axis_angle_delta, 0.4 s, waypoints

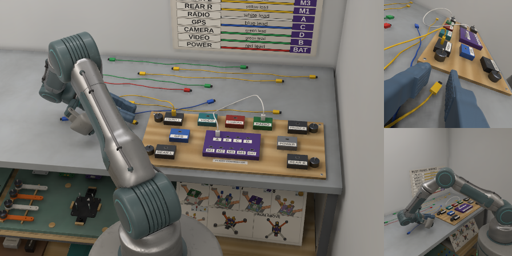R 532 -31 814, -37 -85 -36, -93 37 10, 29. Base. Camera -881 94 1964, 74 -17 -65, -24 -97 -3

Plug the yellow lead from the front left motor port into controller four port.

position: 0.1 -0.2 -0.2; rotation: -0.01 0.02 -1.00 5.0; gripper: 2.6
base: 0.0 0.0 0.0
